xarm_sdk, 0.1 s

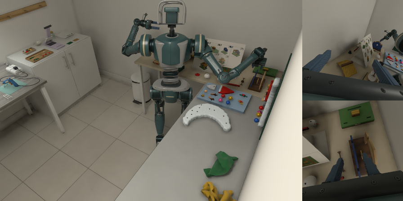R 52 -679 177, 47 -20 -86, -40 -92 0, 50. L 470 166 353, 7 -98 -18, -100 -7 -1, 110. Base. Camera -1584 -139 1148, 75 16 -64, 16 -99 -6
right.set_servo_cartesian([51.8, -679.4, 177.3, -179.9, -30.6, -23.8])
right.set_gripper_position(386)
left.set_servo_cartesian([470.2, 166.3, 353.3, -177.4, -79.4, -88.5])
left.set_gripper_position(850)
base.move(0.0, 0.0, 0.0)

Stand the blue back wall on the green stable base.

right.set_servo_cartesian([56.7, -680.5, 172.3, -179.9, -30.6, -23.8])
right.set_gripper_position(324)
left.set_servo_cartesian([470.4, 166.4, 353.1, -177.4, -79.5, -88.5])
base.move(-0.1, 0.1, 0.0)
